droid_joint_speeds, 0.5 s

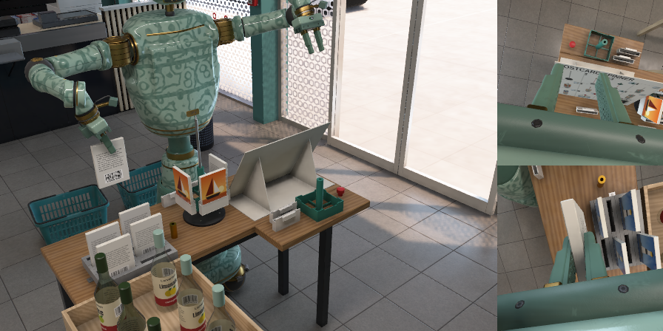R joints 95 81 -93 89 -101 103 -115, 411 -458 1120, 1 36 -93, 100 1 2, 12. L joints 107 57 -75 100 -136 117 2, 520 319 1316, 46 0 -89, 0 -100 0, 40. Torso joints 438. Base. Camera 1816 -949 1772, -72 52 -46, 60 80 -3

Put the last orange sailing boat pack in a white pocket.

[-0.17, 0.01, 0.11, 0.98, -0.01, -0.49, 1.13, 0.93, 0.00, 0.00, 0.00, 0.00, 0.00, 0.00, 0.00, 0.63, 0.000, 0.000, 0.000, 0.000]
